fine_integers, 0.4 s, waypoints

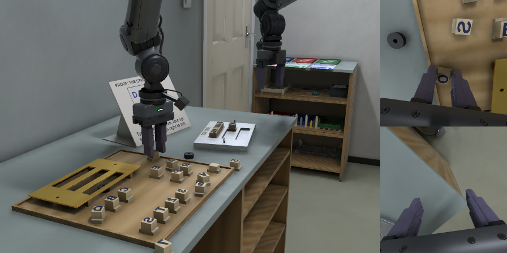R 249 -310 113, 0 0 -100, -59 -81 0, 74. L 387 288 36, 0 0 -100, 33 94 0, 29. Base. Camera -116 1145 382, 41 -87 -28, -91 -42 -1
24912,-30955,11311,29864,-9679,3,7400,38659,28827,3588,-5268,-30962,55,2886,0,0,0

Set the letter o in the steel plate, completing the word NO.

24912,-30940,11312,29867,-9679,2,7400,38723,28797,3040,-5356,-30968,50,1286,-9,13,0
